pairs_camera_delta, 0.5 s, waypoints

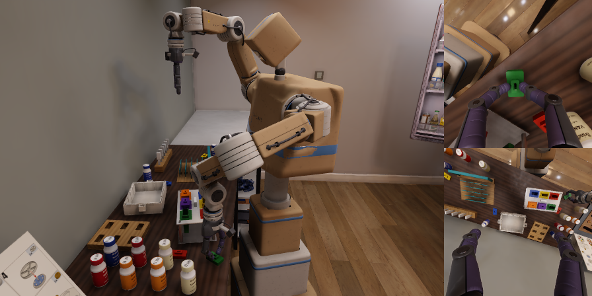R -173 -234 1127, -1 94 34, 20 34 -92, 126, tips 0 -74 146, 0 74 147. L -27 349 950, 1 93 35, -65 28 -71, 14, tips 0 10 146, 0 -21 147. Base. Camera 683, -1 -94 -35

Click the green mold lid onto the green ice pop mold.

R: position x=+0 y=+0 z=+0 index index_x=+0 index_y=+0 index_z=+0 | L: position x=-1 y=-27 z=-10 rotation rx=-0.3 ry=+0.4 rz=+0.3 grip=-14 thumb thumb_x=+0 thumb_y=-12 thumb_z=-6 index index_x=+0 index_y=+19 index_z=-7
